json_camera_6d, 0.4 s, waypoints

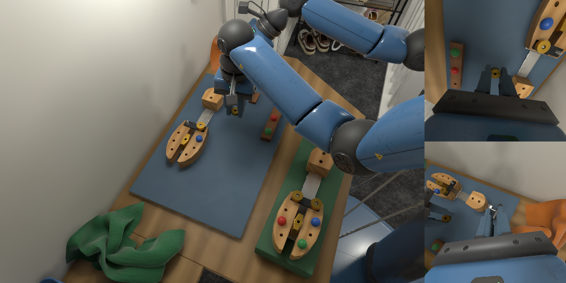R 58 -224 844, -65 53 54, -18 -80 57, 13. L 62 -84 789, 6 57 82, -95 -23 23, 21. Base. Camera 672, -6 -57 -82
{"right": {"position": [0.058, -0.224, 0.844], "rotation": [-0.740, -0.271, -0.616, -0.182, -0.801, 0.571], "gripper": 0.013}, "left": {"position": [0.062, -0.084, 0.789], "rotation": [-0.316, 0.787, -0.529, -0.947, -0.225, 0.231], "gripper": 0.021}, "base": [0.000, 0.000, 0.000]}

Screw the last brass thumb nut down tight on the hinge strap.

{"right": {"position": [0.057, -0.224, 0.844], "rotation": [-0.740, -0.271, -0.616, -0.182, -0.801, 0.571], "gripper": 0.013}, "left": {"position": [0.003, -0.082, 0.775], "rotation": [0.320, 0.763, -0.562, -0.945, 0.298, -0.133], "gripper": 0.015}, "base": [0.000, 0.000, 0.000]}
